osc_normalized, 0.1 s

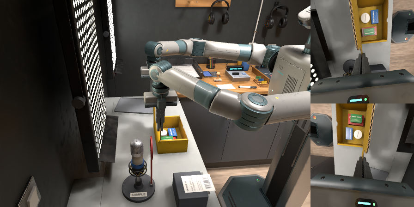R 756 -137 187, 0 0 -100, 100 -4 0, 2. L 754 139 187, 0 0 -100, -100 -4 0, 2. Base. Camera 853 892 754, -9 -86 -51, -100 10 1

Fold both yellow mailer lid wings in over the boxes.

[-0.022, 0.001, -0.002, -0.001, 0.001, -0.110, 0.95, -0.020, -0.006, 0.000, 0.000, 0.000, 0.104, 0.93, 0.000, 0.000, 0.000]
